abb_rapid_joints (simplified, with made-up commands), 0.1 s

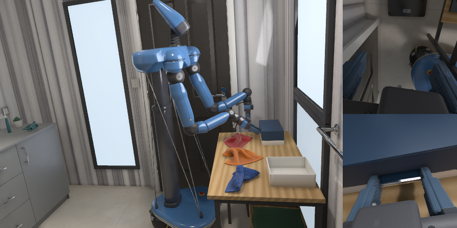R joints -43 6 96 -36 -59 45, 546 69 57, 82 7 -57, 9 -100 0, 60. L joints 32 16 96 0 -112 -32, 458 449 36, 0 0 -100, 0 -100 0, 94. Torso joints 649. Base. Camera 625 -1838 712, -34 91 -25, 94 32 -11
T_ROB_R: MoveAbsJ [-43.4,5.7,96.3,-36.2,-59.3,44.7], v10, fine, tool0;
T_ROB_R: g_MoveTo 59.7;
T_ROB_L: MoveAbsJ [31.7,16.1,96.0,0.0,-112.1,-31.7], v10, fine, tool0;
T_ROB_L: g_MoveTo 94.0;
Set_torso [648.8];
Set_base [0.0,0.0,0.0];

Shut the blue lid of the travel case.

T_ROB_R: MoveAbsJ [-43.5,5.8,96.3,-36.2,-59.4,44.7], v20, fine, tool0;
T_ROB_R: g_MoveTo 75.7;
